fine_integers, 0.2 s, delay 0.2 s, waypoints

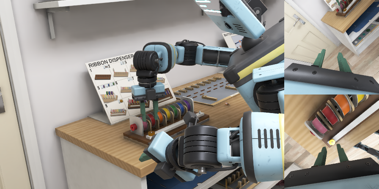R 499 38 107, 1 1 -100, -85 -53 -1, 33. L 371 447 146, 66 -56 -50, -69 -18 -71, 40. Base. Camera 149 1126 523, 31 -91 -28, -95 -30 -8
49904,3751,10680,-27344,15239,-133,3321,37057,44742,14631,-17703,19292,-14986,4015,0,0,0

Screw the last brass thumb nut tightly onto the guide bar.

49904,3751,12880,-27400,15243,-60,3321,37096,44734,14582,-17817,19312,-14974,4015,-39,12,-4
